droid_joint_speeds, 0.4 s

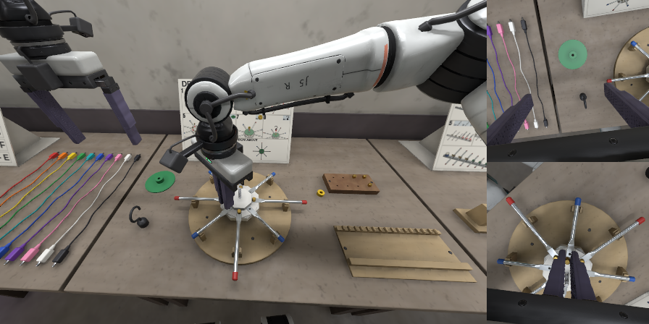R joints 114 9 -104 99 -68 78 136, 383 19 880, 0 -1 -100, 79 62 -1, 9. L joints 123 45 -104 83 -69 102 -150, 492 289 1008, 0 0 -100, -11 -99 0, 128. Torso joints 251. Base. Camera 152 -6 1226, 73 -6 -68, -8 -100 0

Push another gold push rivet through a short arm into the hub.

[-0.06, -0.02, -0.05, -0.03, -0.06, -0.05, -0.01, 1.00, 0.00, 0.00, 0.00, 0.00, 0.00, 0.00, 0.00, 0.00, 0.000, 0.000, 0.000, 0.000]
